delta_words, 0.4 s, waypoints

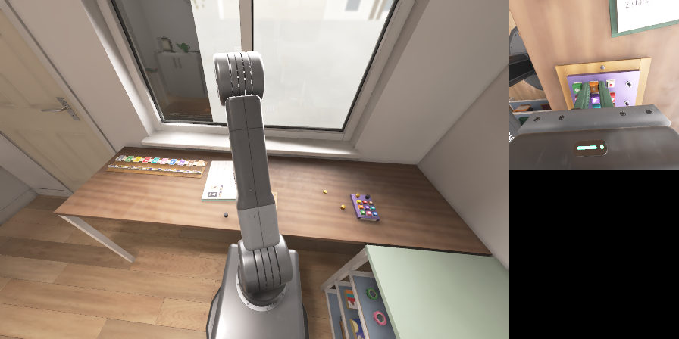R 16 701 472, 0 100 0, 10 0 100, 17. Base. Camera 739, 0 70 72, 100 0 0

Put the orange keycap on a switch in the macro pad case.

R down 2 near 1 ccw 1 open 15 B500500500
